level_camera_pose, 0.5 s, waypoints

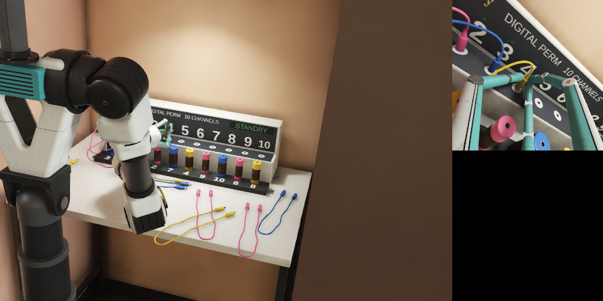R -169 742 1706, 28 24 93, 95 -16 -25, 4, tips 0 -15 198, 3 3 197, -4 5 198. Base. Camera 864, 3 43 90, 100 -8 0
R458686677528524593595484475004t500500500i500500500m500500500 B500500500

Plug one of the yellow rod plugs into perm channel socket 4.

R458688676528525593595483475053t500534484i461477474m541474472
